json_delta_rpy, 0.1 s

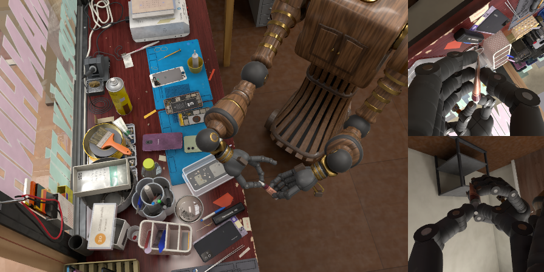R 711 37 159, -14 81 -57, -99 -12 7, 2, tips 0 -11 145, 23 89 140, 0 9 146, -23 78 145. L 697 102 120, 71 -48 -51, 70 42 58, 2, tips 0 12 144, 23 -7 146, 0 -8 146, -23 -9 147. Camera 1150 164 1317, -36 -29 -89, -60 80 -2

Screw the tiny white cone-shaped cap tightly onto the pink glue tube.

{"right": {"position": {"x": 0.6, "y": -2.0, "z": 0.7}, "grip": 0.00, "index": {"index_x": 0.0, "index_y": 1.0, "index_z": -0.5}, "middle": {"middle_x": 0.0, "middle_y": 1.0, "middle_z": 1.1}, "ring": {"ring_x": 0.0, "ring_y": 1.7, "ring_z": -0.5}}, "left": {"position": {"x": 0.6, "y": -0.7, "z": 0.0}, "grip": 0.00}}
